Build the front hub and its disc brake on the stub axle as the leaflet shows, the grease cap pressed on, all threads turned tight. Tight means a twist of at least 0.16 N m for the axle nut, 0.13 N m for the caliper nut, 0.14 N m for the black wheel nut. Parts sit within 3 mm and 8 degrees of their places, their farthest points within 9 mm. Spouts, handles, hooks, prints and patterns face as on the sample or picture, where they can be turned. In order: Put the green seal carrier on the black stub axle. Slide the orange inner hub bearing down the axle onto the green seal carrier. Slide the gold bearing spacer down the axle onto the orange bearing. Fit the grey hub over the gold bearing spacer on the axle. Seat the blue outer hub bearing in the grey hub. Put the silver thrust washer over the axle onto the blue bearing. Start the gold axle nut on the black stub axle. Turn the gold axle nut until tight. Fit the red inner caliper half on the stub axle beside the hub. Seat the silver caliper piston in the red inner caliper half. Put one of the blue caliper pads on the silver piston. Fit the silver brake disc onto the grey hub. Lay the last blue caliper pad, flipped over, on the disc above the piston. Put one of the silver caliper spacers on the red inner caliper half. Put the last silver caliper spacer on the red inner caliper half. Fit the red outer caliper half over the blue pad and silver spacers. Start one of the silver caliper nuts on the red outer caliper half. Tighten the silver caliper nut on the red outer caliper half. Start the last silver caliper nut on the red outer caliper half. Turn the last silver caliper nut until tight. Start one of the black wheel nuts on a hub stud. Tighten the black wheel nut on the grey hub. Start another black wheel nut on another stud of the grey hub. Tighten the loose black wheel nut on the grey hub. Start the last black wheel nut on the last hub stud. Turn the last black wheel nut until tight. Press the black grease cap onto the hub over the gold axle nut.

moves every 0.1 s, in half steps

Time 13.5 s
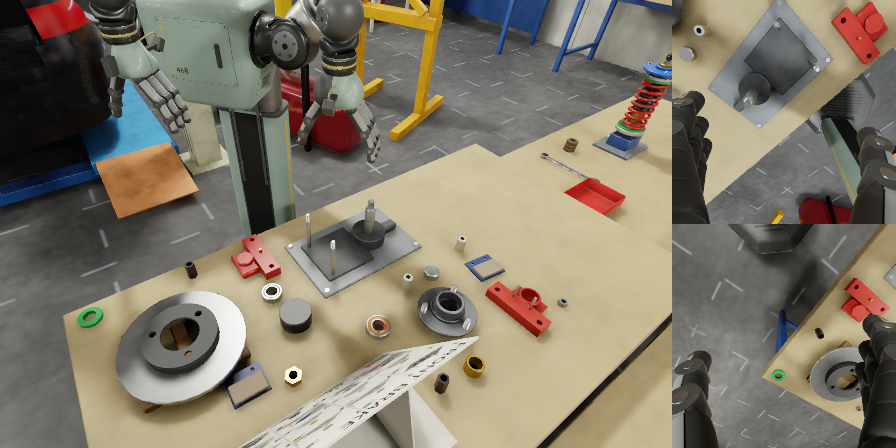C543 R399596435501600500596499473126t500425645i523574647m500574647r477574647e338515483 L495603421499600499404500527126t500576645i523426647m500426647r477426647e528521490

R498498504 L498498502
R498500504
Re500498494 L498500504e502496496
Re500492490 Le506492494
Re498488488 Le508490490
Re496486486 Le510486488
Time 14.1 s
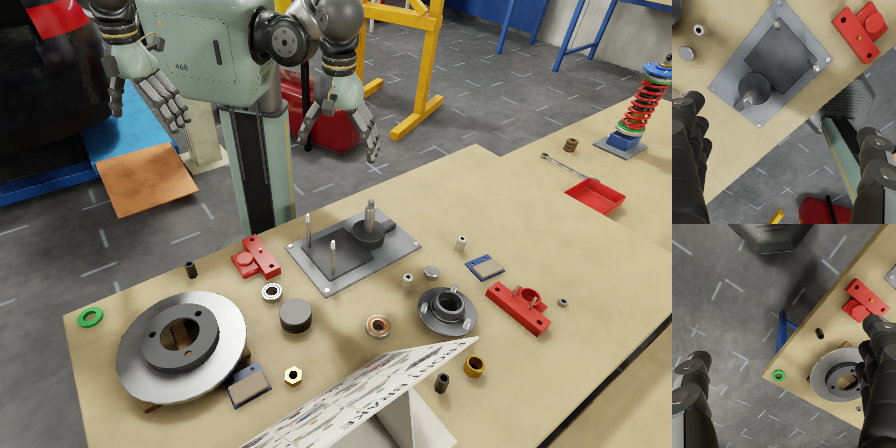C543 R399596436501600500596499473126t500425645i523574647m500574647r477574647e337513481 L495603422499600499404500527126t500576645i523426647m500426647r477426647e529519489

Re496484484 Le510484486
R498500502e496482482 Le512480486
Re496480480 Le512480484
Re498478480 Le512478484
Re498480480 Le512478484
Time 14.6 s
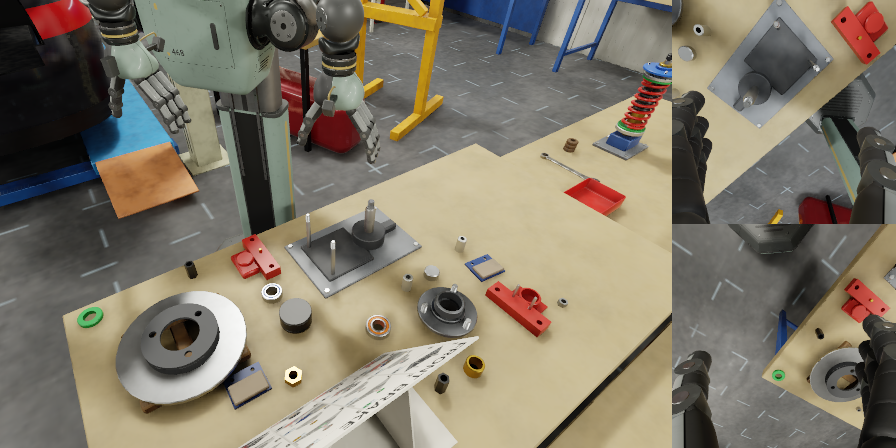C543 R399596435501600500596499473126t500425645i523574647m500574647r477574647e336508477 L495603421499600500404500527126t500576645i523426647m500426647r477426647e532514486

Re498480480 Le510478482
Re500480482 L498498504e510478482
R498498504e500480482 Le510478484
Re500482484 Le508480484
Re502486488 L498496504e506484486
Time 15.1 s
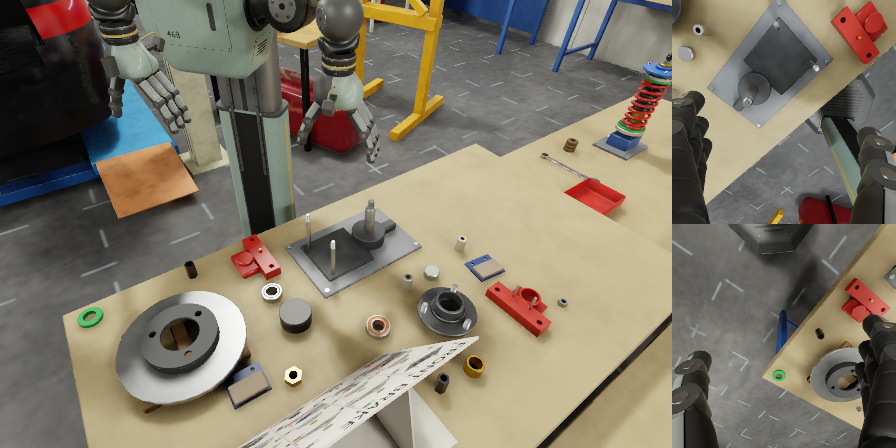C543 R399596435501600500596499473126t500425645i523574647m500574647r477574647e335502473 L495603421499600500404500527126t500576645i523426647m500426647r477426647e535508482

Re502490490 Le504488490
R498496502
Re502496496 Le500494494
hold
R498498504 L498496502
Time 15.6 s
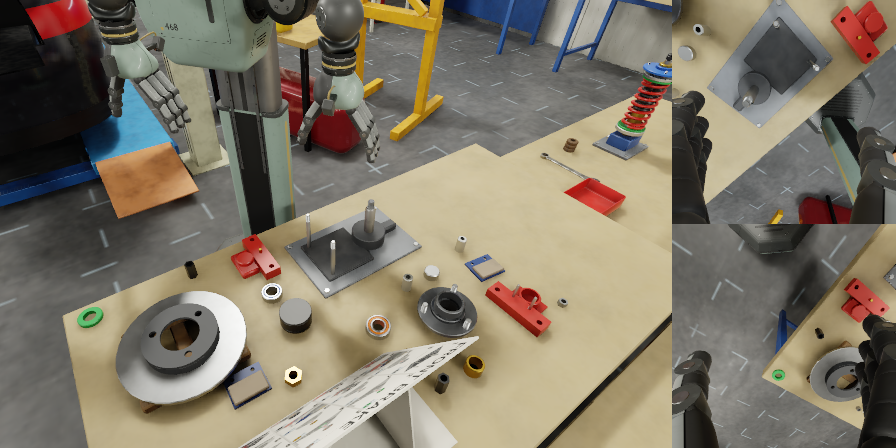C543 R399596435501600500596499473126t500425645i523574647m500574647r477574647e335500471 L495603422499600500404500527126t500576645i523426647m500426647r477426647e535506481

hold
hold
hold
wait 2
L500498504498496502500
L500498504498492504500
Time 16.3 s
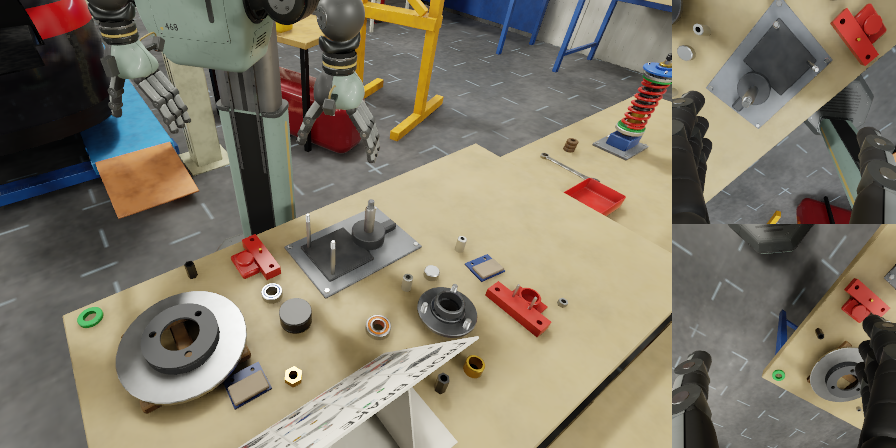C543 R399596435501600500596499473126t500425645i523574647m500574647r477574647e335501471 L495603421499600499403499526126t500576645i523426647m500426647r477426647e536506481

L500498504498490504500
L502500506500488504500
L504500506500486506500
L504500506500484508500
L504502508500480508500
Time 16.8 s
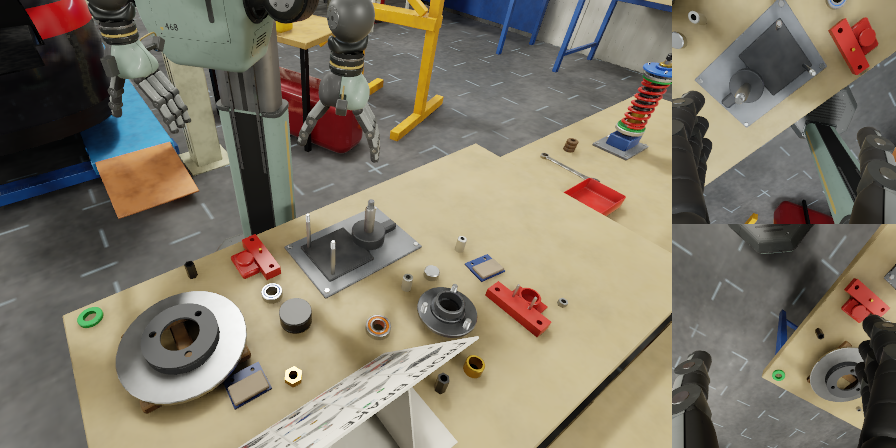C543 R399596435501600500596499473126t500425645i523574647m500574647r477574647e335501471 L497603422492600498401493512126t500576645i523426647m500426647r477426647e539510484

L504504510500478508500
L502506508500476510500
L500508508500476512500e522534513
L498510508502474512500e524540513
L494512508504474514500e522542511
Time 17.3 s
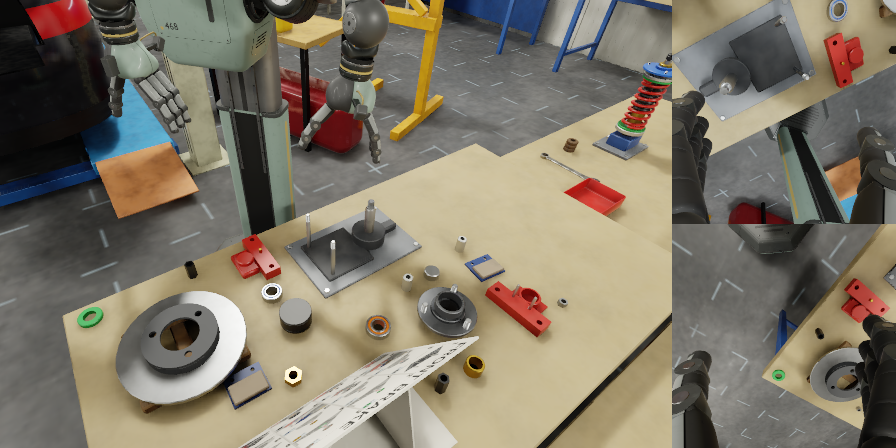C543 R399596436501600500596499473126t500425645i523574647m500574647r477574647e335500471 L497606424482598497402482488126t500576645i523426647m500426647r477426647e545517489

L490512508504472514500e520542510
L486512506506472516500e520544508
L480514506506474516500e518548504
L476516507508474516500e516552498
L470514505510474516500e516552494
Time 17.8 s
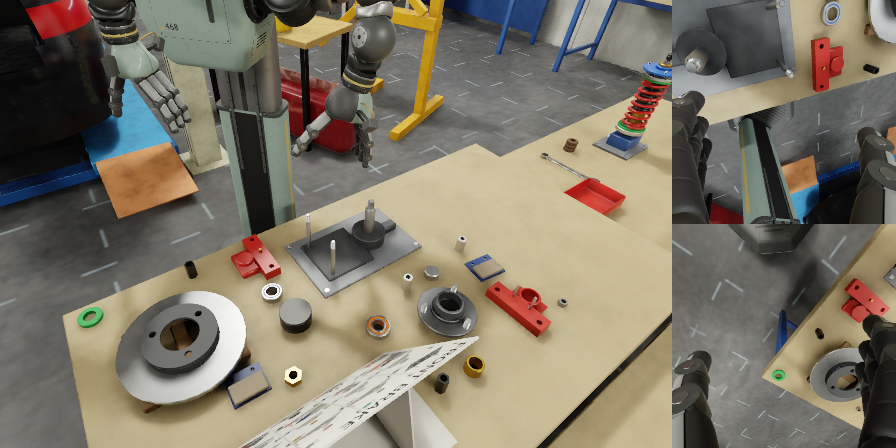C543 R399596436501600500596499473126t500425645i523574647m500574647r477574647e335501471 L492610425468595497413469462126t500576645i523426647m500426647r477426647e550530492

L466514503510474518500e514554494
L462514503510476516500e510554488
L456512501512478516500e506550480
L452512501514480516500e501548474
L450510499516482514500e501548468
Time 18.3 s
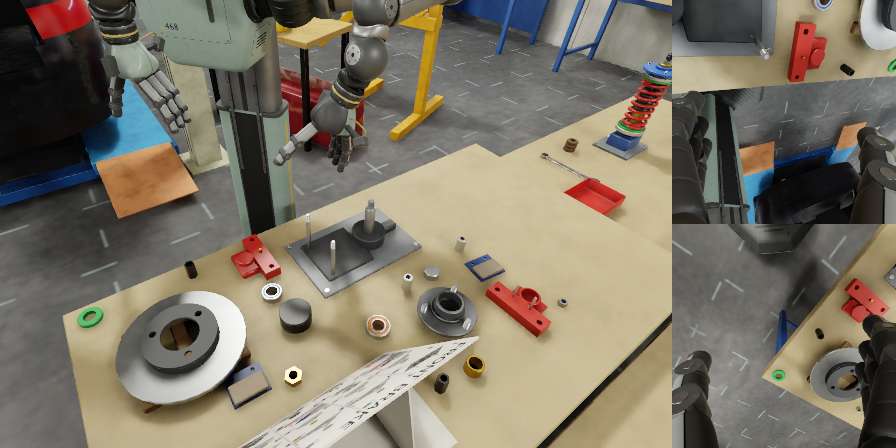C543 R399596436501600500596499473126t500425645i523574647m500574647r477574647e335500471 L482614424455589500427463443126t500576645i523426647m500426647r477426647e553543488

L448506499516482512500e499544466
L446504499516484510500e495542460
L446500499516486508500e491530458
L446498499516486506500e489522454
L450498501516486502500e487520452
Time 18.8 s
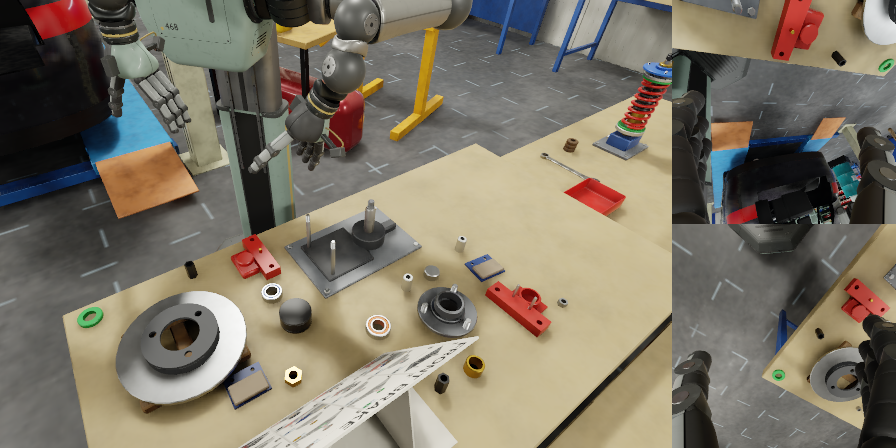C543 R399596435501600500596499473126t500425645i523574647m500574647r477574647e335500471 L467615424447584507441469426126t500576645i523426647m500426647r477426647e551553478

L454496501516488500500e483516452
L456496501516488498500e483510452
Re504498498 L460494501514488494500e479498452
L466492501514488492500e479490454
L470490499514488488500e477480453
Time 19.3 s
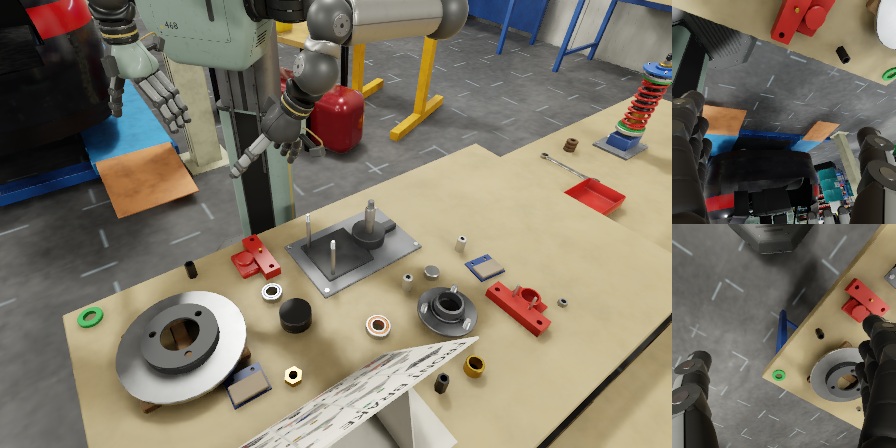C543 R399596436501600500596499473126t500425645i523574647m500574647r477574647e335500471 L456614423449585514449483416126t500576645i523426647m500426647r477426647e546554466

L474490499512488486500e477474455
L482488496510486484500e477470461
L488486496508484482500e477466465
L494488496508484482500e477462469
L500488494506484482500e475460473
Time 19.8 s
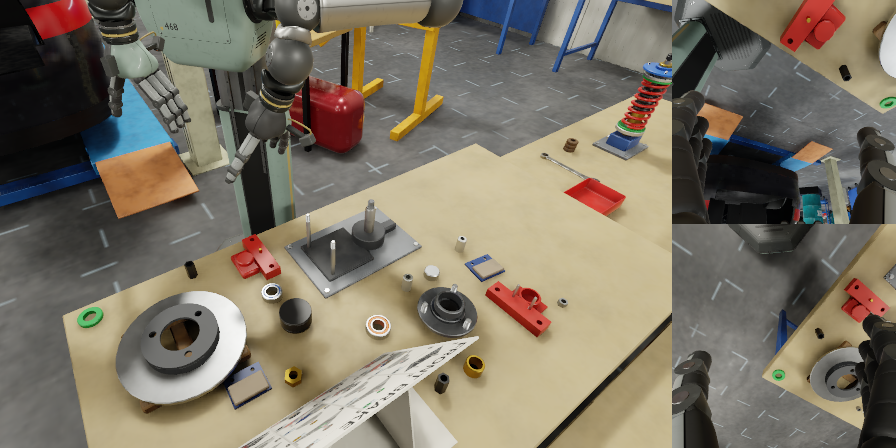C543 R399596436501600500596499473126t500425645i523574647m500574647r477574647e335500471 L453612422461591516459498409126t500576645i523426647m500426647r477426647e540546456

L508486492504482480500e477458479
L514486492502480480500e480454486
L518486490502480480500e480454488
L520484490500480480500e480456490
L524482489498478480500e480456494
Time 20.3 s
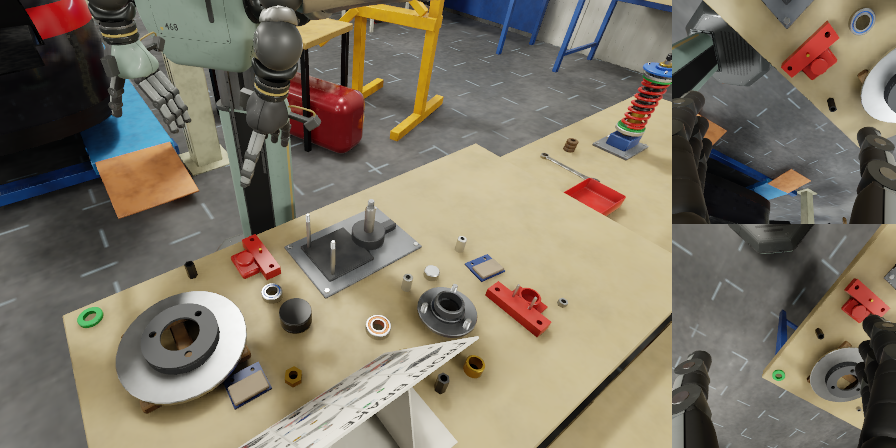C543 R399596436501600500596499473126t500425645i523574647m500574647r477574647e335500471 L458609418475596511477506403126t500576645i523426647m500426647r477426647e535534453

L526482489498478480500e484456498
L528482489498480482500e484458500
L528480489496480482500e484460502
L528480491496480484500e486462506
L526480493496480486500e486464506
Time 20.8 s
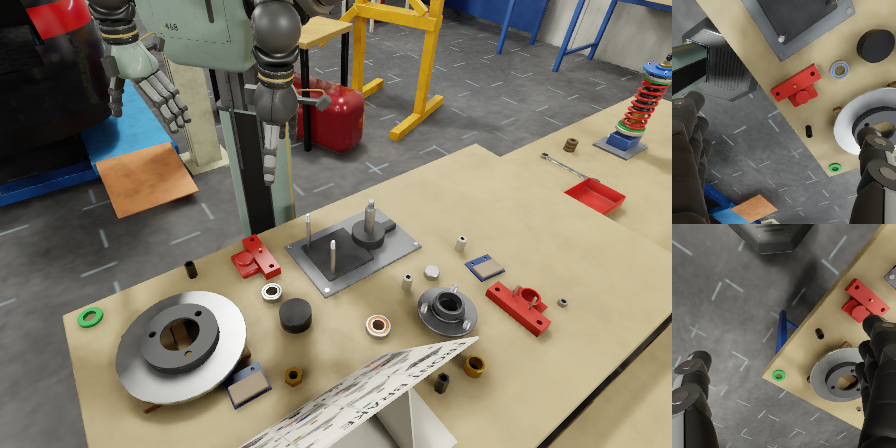C543 R399596436501600500596499473126t500425645i523574647m500574647r477574647e335500471 L466605415489599506498505400126t500576645i523426647m500426647r477426647e532523454

L526480493496482488500e488468508
L524482495496484488500e490472506
L522484495496486490500e490476506
L518486498496488492500e492478506
L514488498496490494500e492484504
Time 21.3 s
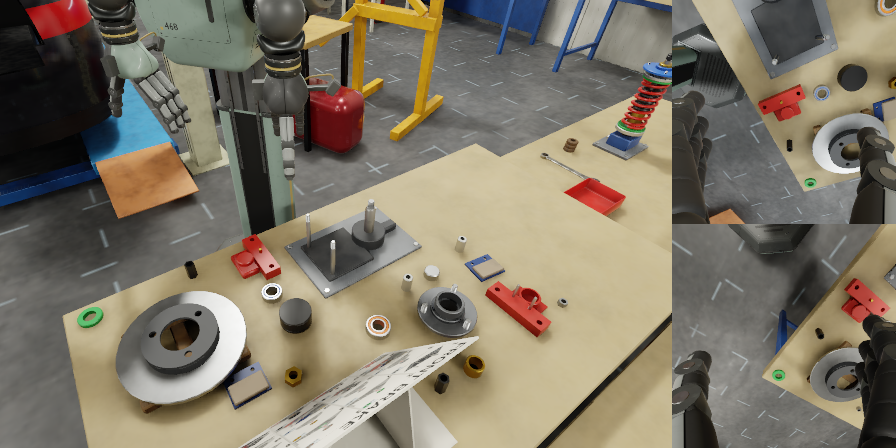C543 R399596435501600500596499473126t500425645i523574647m500574647r477574647e335500471 L472601413497600501512501401126t500576645i523426647m500426647r477426647e530516457

L510490500498492494500e494488502
L508492502498494496500e494490502
L504494502
hold
hold
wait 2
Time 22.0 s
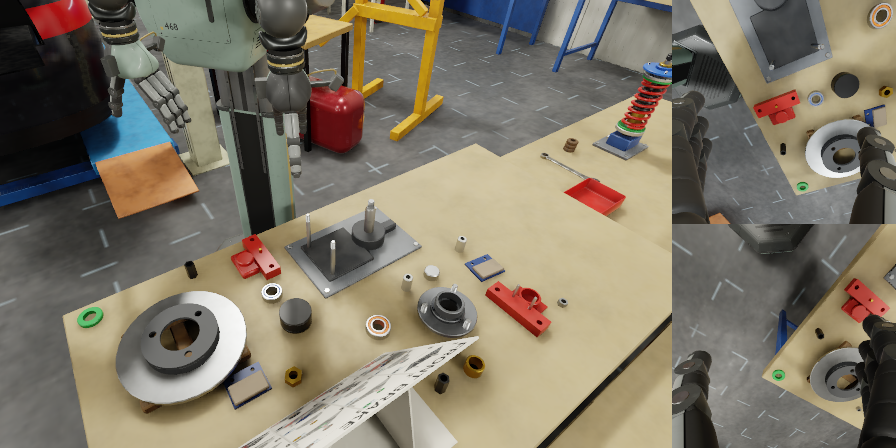C543 R399596435501600500596499473126t500425645i523574647m500574647r477574647e335500471 L474600412500600500515500401126t500576645i523426647m500426647r477426647e530514458

hold
L496496506
hold
L498496504
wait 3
Ri500504499r500504499
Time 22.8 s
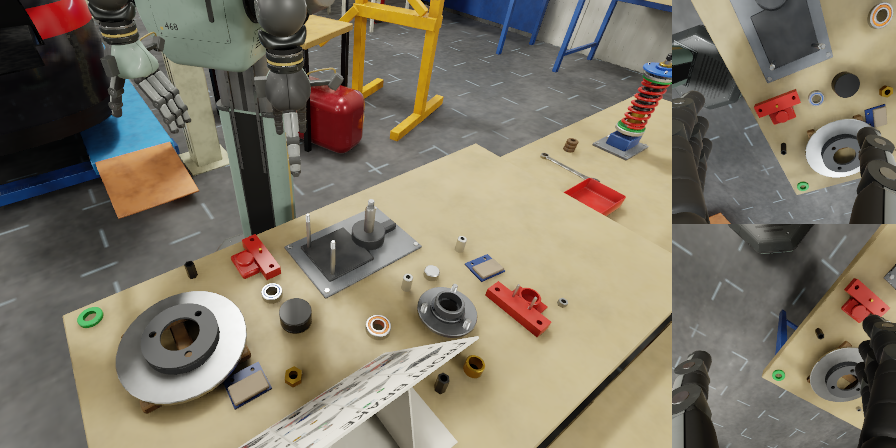C543 R399596436501600500596499473126t500425645i523574647m500574647r477574647e335500471 L474599413500600500515500401126t500576645i523426647m500426647r477426647e530514458

Ri500512494r500512494
Ri500518490r500518490
Ri500517490r500517490
Ri500513491r500513491
Ri500511492r500511492
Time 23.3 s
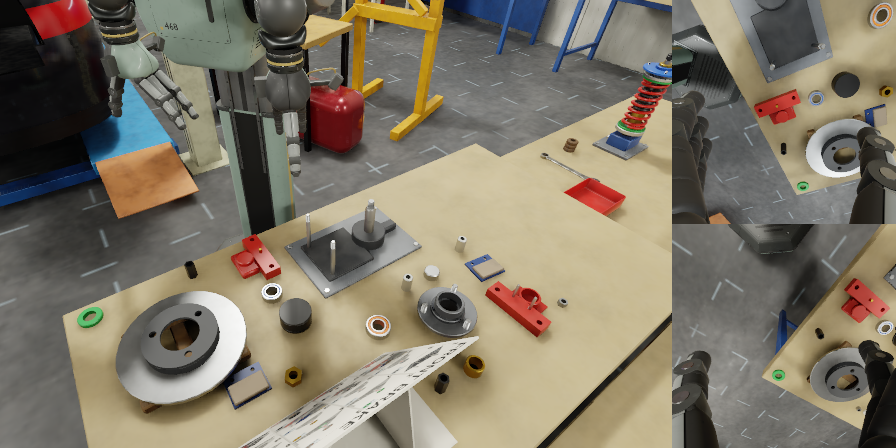C543 R399596436501600500596499473126t500424645i523595635m500574647r477595635e335500471 L474599413500600500515500401126t500576645i523426647m500426647r477426647e530514458

Ri500508493r500508493
Ri500506496r500506496
hold
B501503502
B504510506
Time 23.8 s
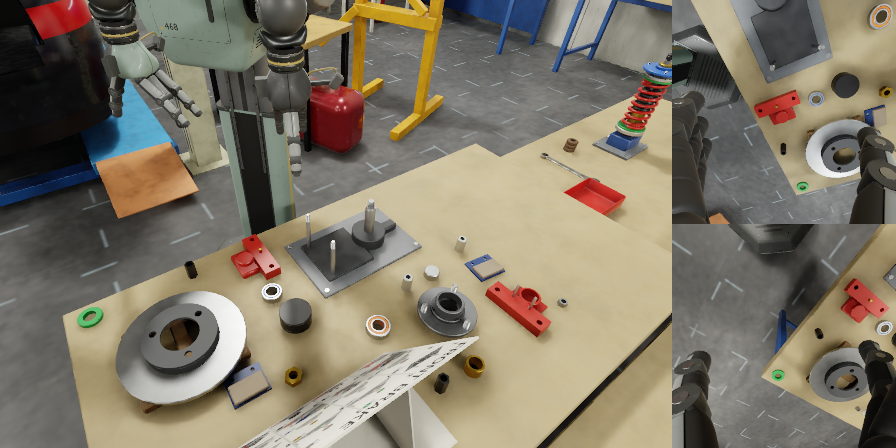C543 R400596435501600500596499473126t500424645i523602629m500574647r477602629e336500471 L474599413500600500516500401126t500576645i523426647m500426647r477426647e530514458

B507519512
B510528517
B512536522
B514542526
L504500502500500500500 B516548531
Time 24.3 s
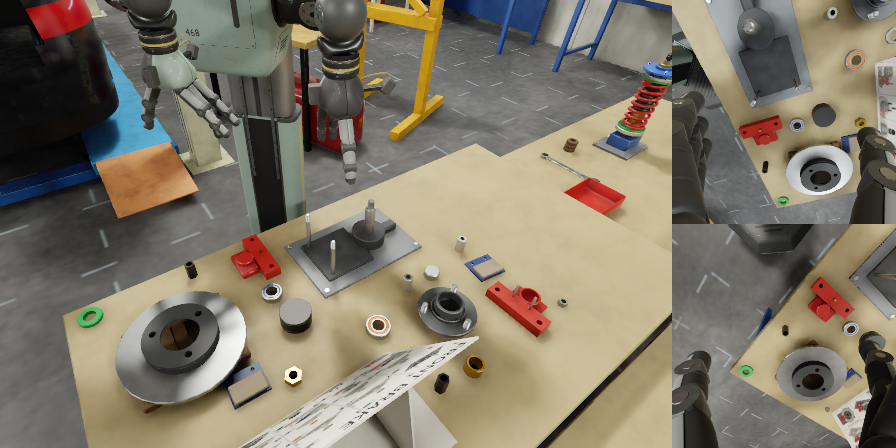C543 R424596423501600500598499481126t500424645i523602629m500574647r477602629e355500456 L500599406500600500523500403126t500576645i523426647m500426647r477426647e549514457

B518553534
B519557536
L500498504 B520560537
B520562538
B520562539
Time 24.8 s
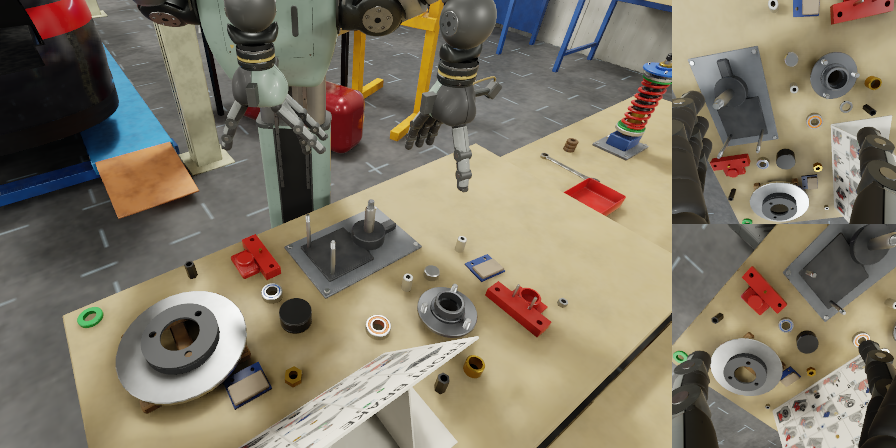C543 R469596407501600500600499495126t500424645i523602629m500574647r477602629e394500431 L547599402500600500537500407126t500576645i523426647m500426647r477426647e587514458

B520561539
B520559537
B519556535
B517551533
B516547530
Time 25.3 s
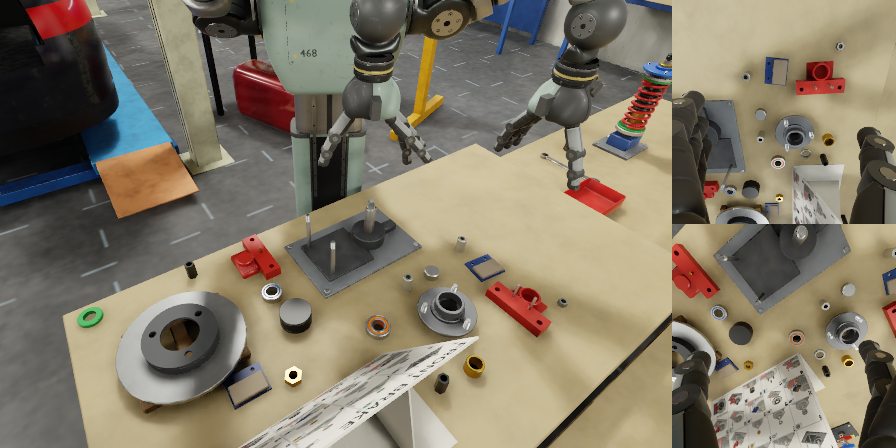C543 R513596399500600500600500509126t500424645i523602629m500574647r477602629e437500411 L591599403500600500549500413126t500576645i523426647m500426647r477426647e624514465

B514540525
B511533520
B508524516
B506516510
B503508505
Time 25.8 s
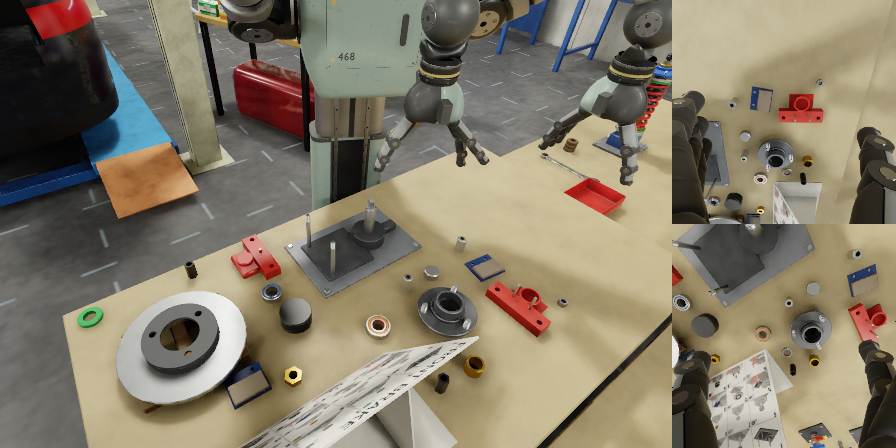C543 R534596397500600500599500515126t500424645i523602629m500574647r477602629e460500403 L611599406500600500554500416126t500576645i523426647m500426647r477426647e643514471

hold
hold
hold
hold
hold
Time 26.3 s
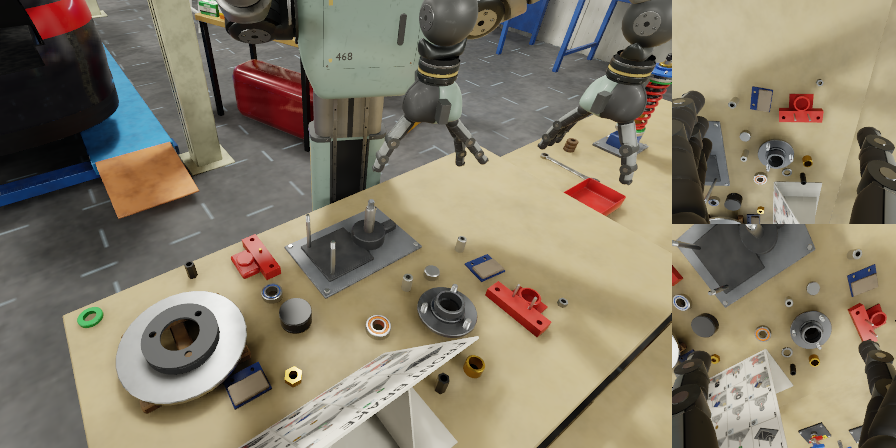C543 R533596397501600500599499515126t500424645i523602629m500574647r477602629e461500403 L611599406500600500554500416126t500576645i523426647m500426647r477426647e643514471

hold
hold
hold
R484502500500504500500t500501500
R472510499500508500500t500504500m500496500
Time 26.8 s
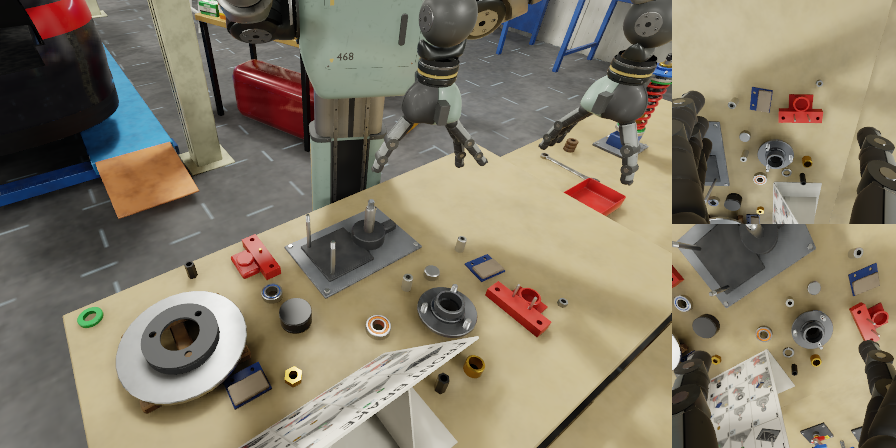C543 R532597396500600500599500513126t500425645i523602629m500573647r477602629e460500403 L611599406500600500554500416126t500576645i523426647m500426647r477426647e643514471

R448520493500516500500t500507500m500493500
R426528488500526500500t500509500m500490500
R406536486500532500500t500510500m500490500e422522484
R394540485500536500500t500509500m500490500e412524490
R390542485500538500500t500508499m500490499e410528494
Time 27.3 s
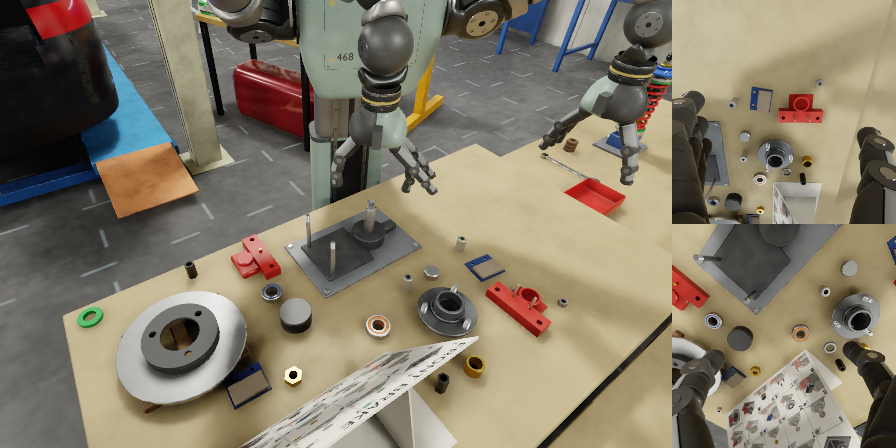C543 R509606392501600501599499485102t500438646i523602629m500558647r477602629e442505399 L611599406500600500554500416126t500576645i523426647m500426647r477426647e643514471

R392542487500538500500t500506499m500489499
R392542485500536500500t500506500m500489500
R392542485500536500500t500507500m500489500
R392544485500538502500t500508500m500489500e412536518
R390544485500538502500t500509500m500495500e415534526 L498498502
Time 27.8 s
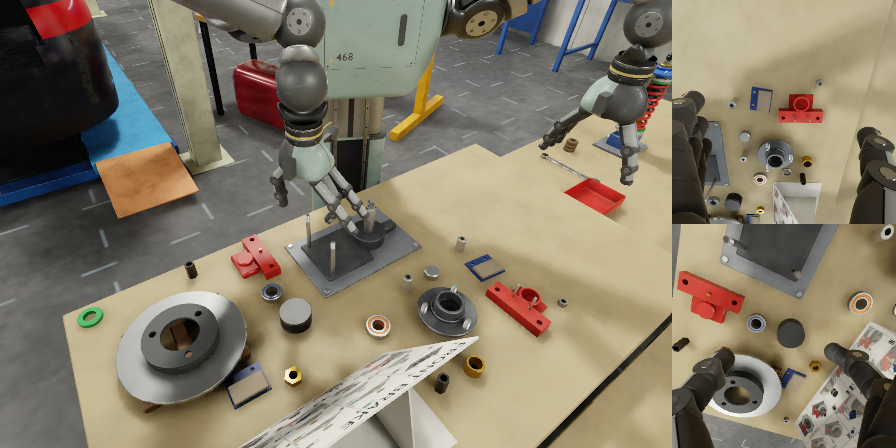C543 R480618387501600501587500452077t500448645i523602629m500542646r477602629e416516402 L611599406500600500554500416126t500576645i523426647m500426647r477426647e644514471

R392542485498536502500t500509500m500495500e415538530
R392542485498536500500t500509499m500496500e415544536
R392542485500538500500t500509499e421546540
R392542483500538502500t500501500m500493500e429546542
R394542483500538502500t500516498i500497503m500472493r500497503e431554546
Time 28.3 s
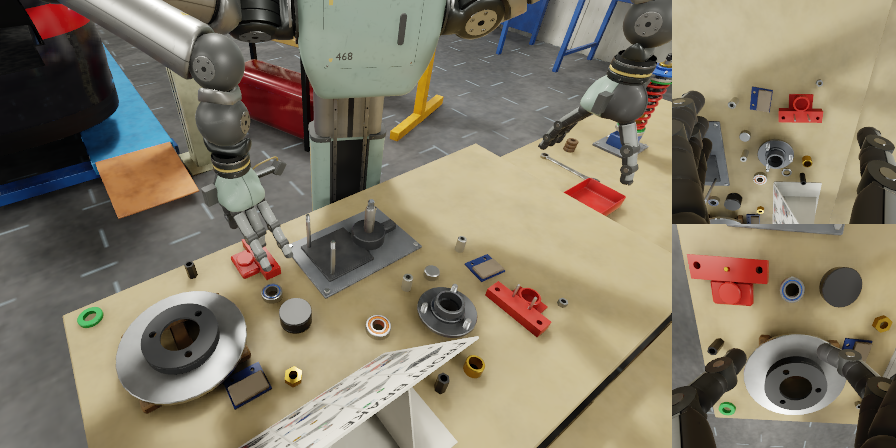C543 R451630382501600500565500424060t500457645i523602629m500535646r477602629e393527413 L611599406500600500554500416126t500576645i523426647m500426647r477426647e644514471

R394542485500538500500t500502500i500500499m500501500r500500499e431566552
R394542485500536502500t500502500
R392544485498536502500
R394544483498538502500i500502498r500502498e455552551
R396542484500538500500i500502498r500502498
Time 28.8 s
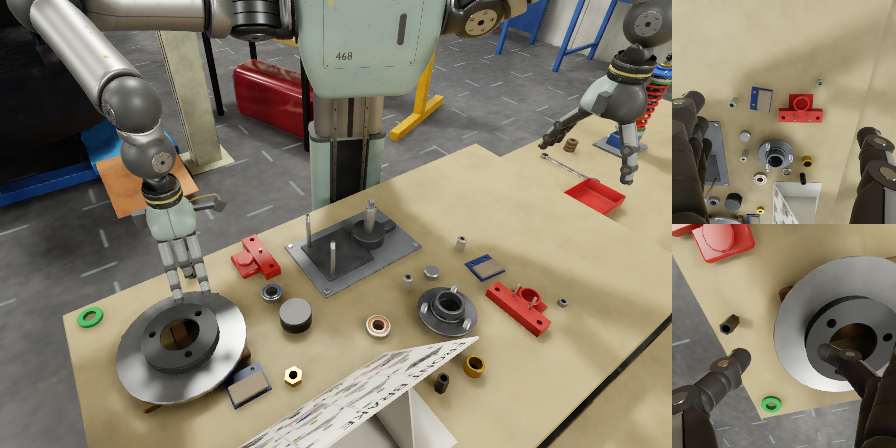C543 R421643377501600500534500406058t500461645i523599633m500537646r477599633e377543427 L611599406500600500554500416126t500576645i523426647m500426647r477426647e644514471

R396542482500536500500
R396542482498536502500e481532532
R394542485500538502500i500505496r500505496e485538524
R396540484500538502500e490528516
R394542485500538502500i500504496r500504496
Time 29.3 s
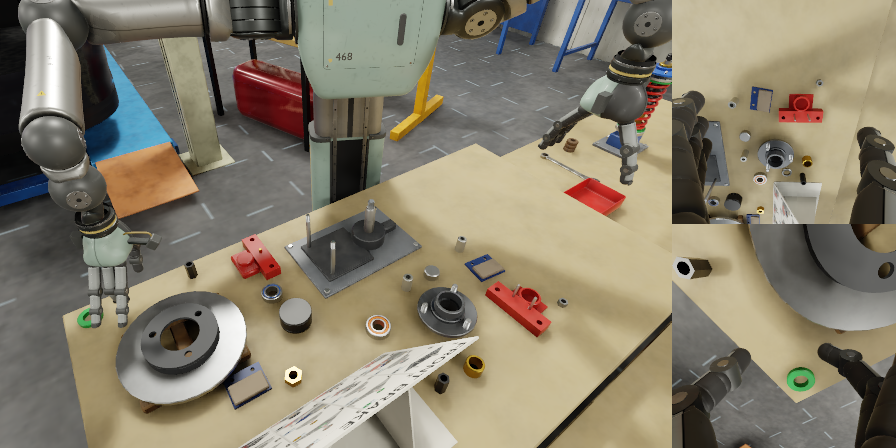C543 R395653373501600501503501400059t500461645i523600632m500537646r477600632e372553436 L611599406500600500554500416126t500576645i523426647m500426647r477426647e643514471

R398540480498536502500i500503497r500503497
R408538484498532502500i500503497r500503497
R424530488498528502500
R446520493500520500500
R466512497500512500500
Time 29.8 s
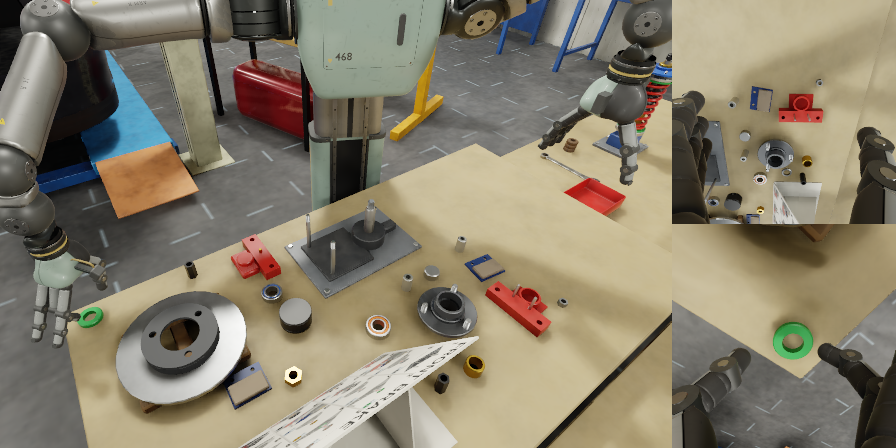C543 R371663369501600501474501403059t500461645i523600631m500537646r477600631e373556434 L611599406500600500554500416126t500576645i523426647m500426647r477426647e643514471

R486504498498506502500i500504496r500504496
hold
hold
hold
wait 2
R502496504
